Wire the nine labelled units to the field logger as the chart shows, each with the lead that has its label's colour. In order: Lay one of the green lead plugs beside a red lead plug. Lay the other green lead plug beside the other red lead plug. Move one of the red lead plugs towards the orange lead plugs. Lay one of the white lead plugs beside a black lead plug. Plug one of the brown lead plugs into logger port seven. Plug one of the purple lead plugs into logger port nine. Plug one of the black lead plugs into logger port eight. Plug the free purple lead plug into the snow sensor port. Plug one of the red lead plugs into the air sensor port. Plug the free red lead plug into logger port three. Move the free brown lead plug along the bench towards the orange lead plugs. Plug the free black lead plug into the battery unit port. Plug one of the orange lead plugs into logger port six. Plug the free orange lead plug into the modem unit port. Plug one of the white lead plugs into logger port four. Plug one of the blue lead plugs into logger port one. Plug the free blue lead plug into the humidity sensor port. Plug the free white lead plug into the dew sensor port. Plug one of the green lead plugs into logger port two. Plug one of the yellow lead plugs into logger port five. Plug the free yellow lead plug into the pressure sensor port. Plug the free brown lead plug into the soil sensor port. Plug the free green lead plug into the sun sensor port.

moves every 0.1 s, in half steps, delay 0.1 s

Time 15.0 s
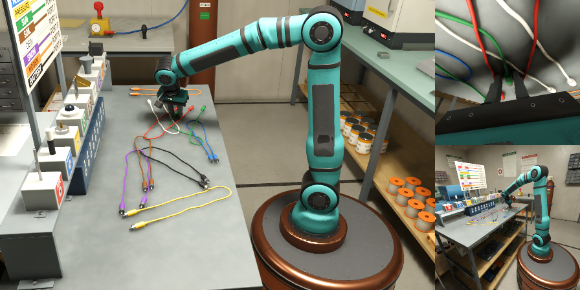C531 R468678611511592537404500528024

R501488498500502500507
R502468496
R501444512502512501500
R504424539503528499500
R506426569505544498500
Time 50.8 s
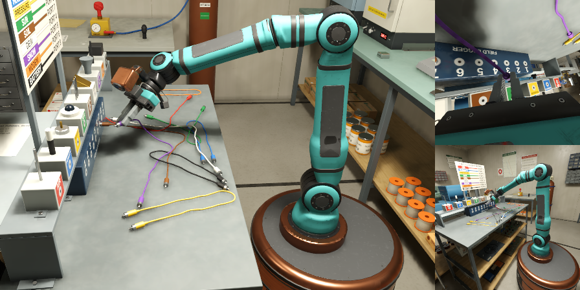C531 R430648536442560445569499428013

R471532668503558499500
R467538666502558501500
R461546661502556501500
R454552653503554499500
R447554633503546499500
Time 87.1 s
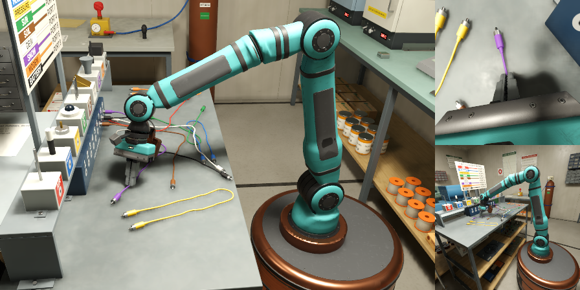C531 R443678491487593465406500535003

hold
hold
hold
hold
hold
R502498501499500502537
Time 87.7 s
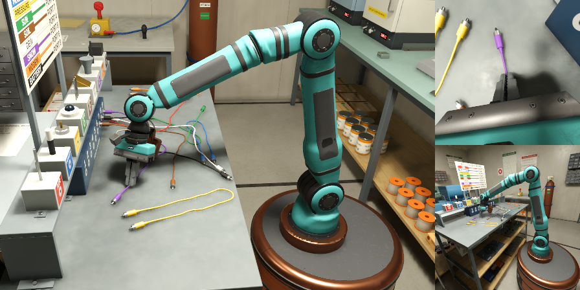C531 R444678491487593465406500535003

hold
hold
hold
R498496495
R495496484
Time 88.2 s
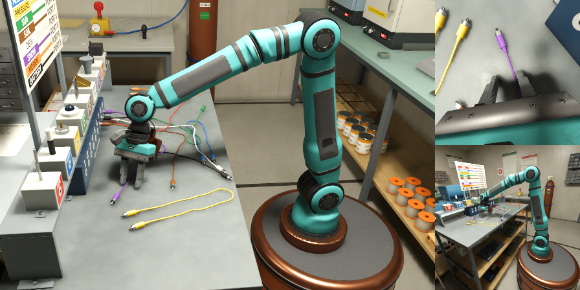C531 R444678491487593465406500535040

R487496466
R479496446500502500500
R474498434
R474498434500502500500
R478500443500502500500
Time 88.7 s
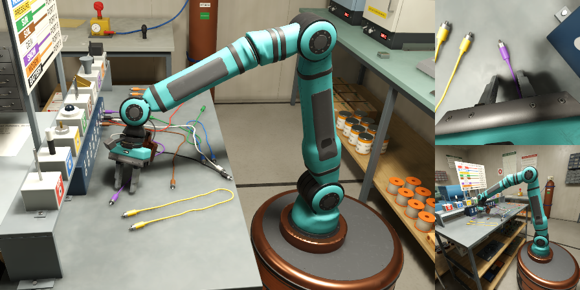C531 R441678485487593465407500536040

R483500459
R489500474
R496498486499500502460
hold
hold
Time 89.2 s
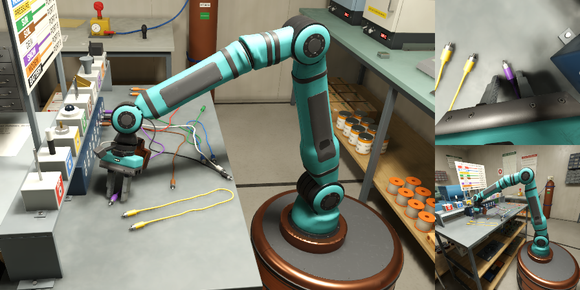C531 R437678475486593466407500537025

hold
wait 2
R501478507500502500500
R499454520500506500500
R494426554500514500500
R492414591500522500500
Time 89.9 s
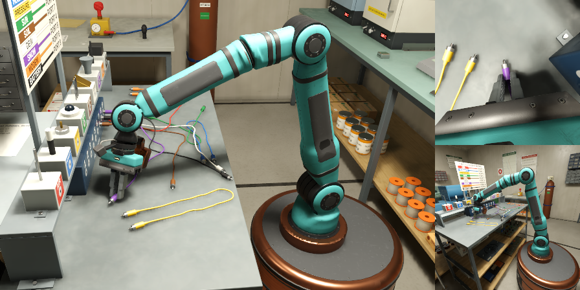C531 R437677475486593466407500537013

R486416627500532500500
R483426650500538500500
R482440661500540500500
R482450665500542500500
R482454668500542500500
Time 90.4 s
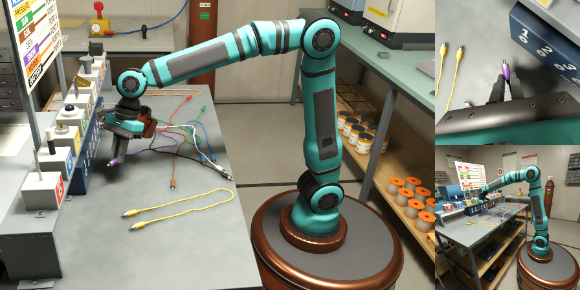C531 R434661497480593469416500555013

R482458668502544501500
R482460669502544501500
R480462669502544501500
R480462669500544500500
R480462669500542500500
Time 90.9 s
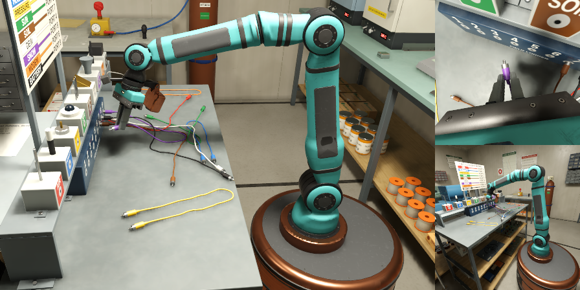C531 R429651535470593477439500580013

R477462669502542501500
R474462667502544501500
R468464665502544501500
R461464661502542501500
R451468642502538501500
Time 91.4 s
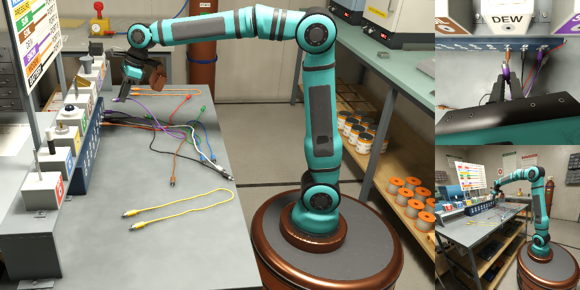C531 R423643571465593487467501594013

R443472615502532501500
R444482574502522501500
R450488539
R469494515
R486496504500502500500
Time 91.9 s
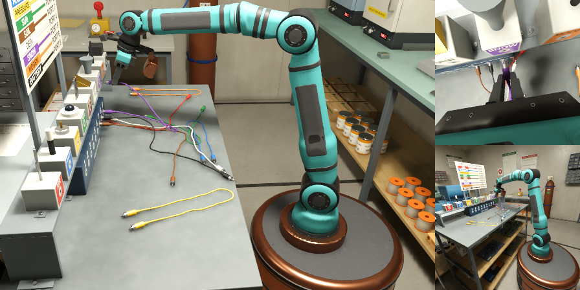C531 R412638593463593495487500599013

R498496499
hold
hold
hold
hold
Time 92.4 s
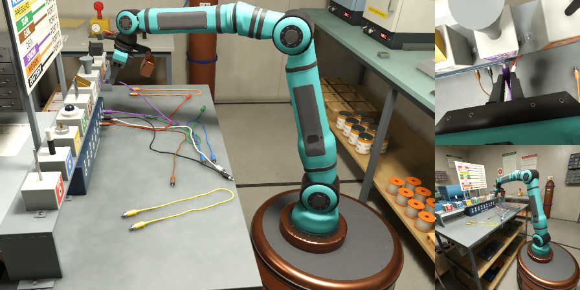C531 R410638594463593495488500599013

hold
R503496495
hold
hold
hold
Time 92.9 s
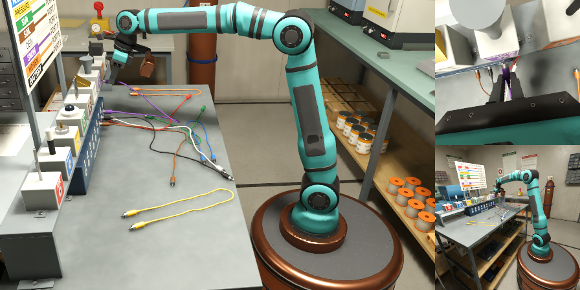C531 R410638594463593495488500599013

hold
hold
hold
hold
hold
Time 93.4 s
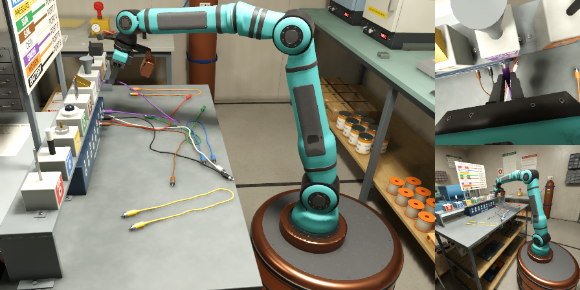C531 R410638593463593495488500599013

hold
hold
hold
hold
R503498499
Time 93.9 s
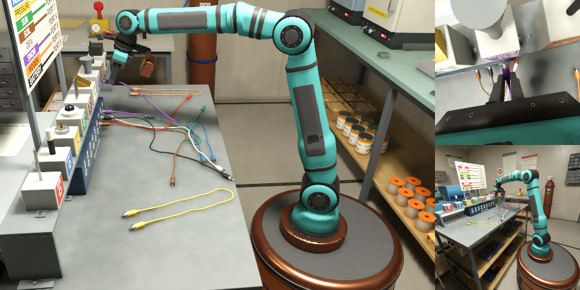C531 R410638593463593495488500599013

R502498501501498498500
R500496500
R494496499
R490496497
R487496495
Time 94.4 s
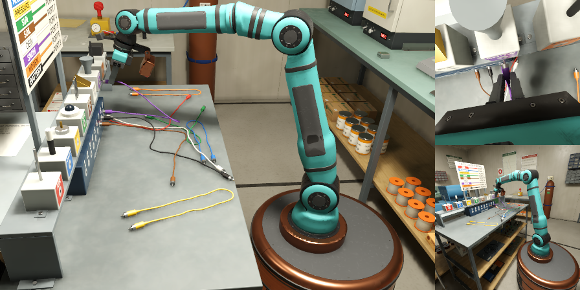C531 R410638594464593495487500599013

R484496496
R481498497
R478498495
R475498496
R478498495
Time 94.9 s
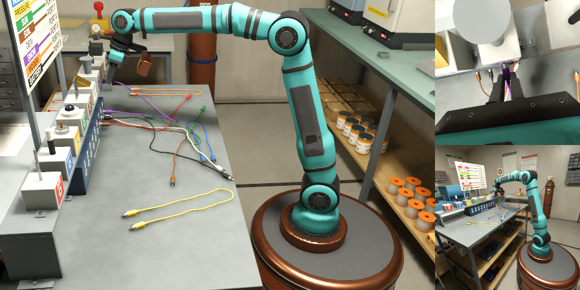C531 R407638593465593495487500599013

hold
hold
hold
hold
hold
R492498498
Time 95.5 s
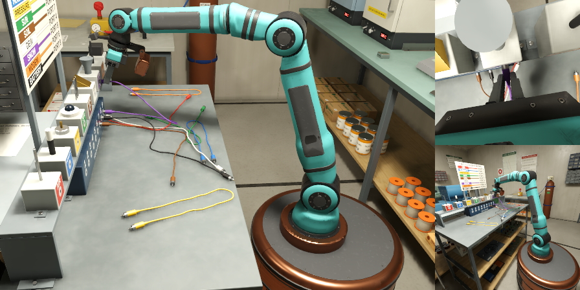C531 R406638593466594495487500599013

R498498499
R504498500
R507498499
R507498499
hold
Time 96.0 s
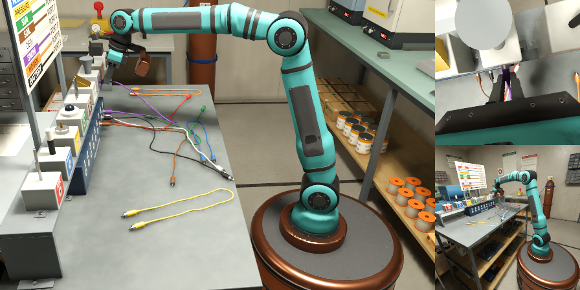C531 R406638593464593495487500599013

hold
hold
R505496498501500498518
hold
hold
hold
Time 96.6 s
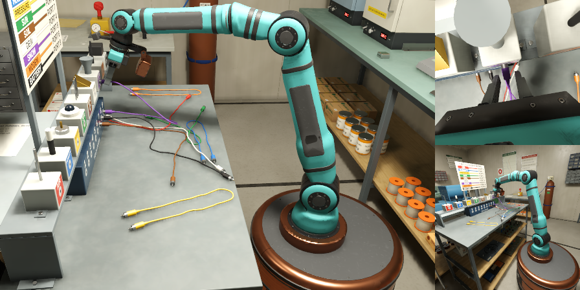C531 R407638593464593495487500599031

R504496497
R513482500
R528462504
R553434515500494496500
R578420528502488488500
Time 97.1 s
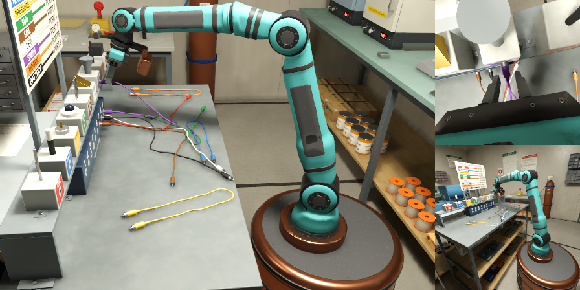C531 R408636594464593495487500599031

R601438557505474473500
R614472579510462460500
R618516597515452451500
R616540605519448447500
R615556607523446449500
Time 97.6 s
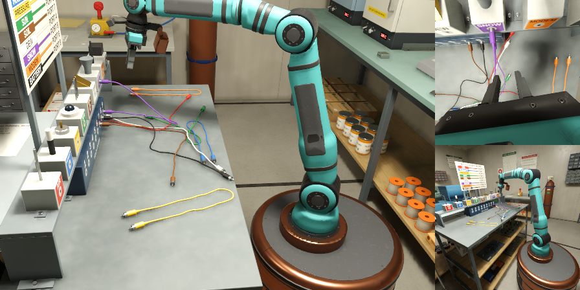C531 R428627606483598495468499595031

R613562606529446450500
R613564606533446452500
R610564607536446454500
R609566609539448457500
R608570608543448462500
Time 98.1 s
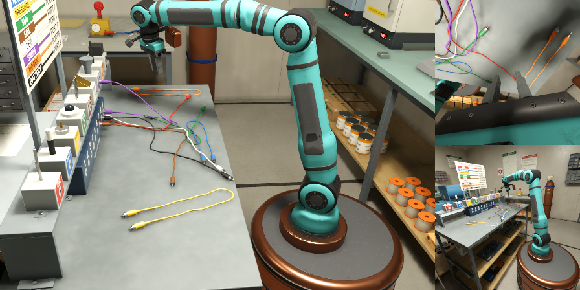C531 R451640629517597515434500575031

R605574604545448467500
R599578599543450471500
R583580583537458477500
R563580564532466483500
R542568541522478489500
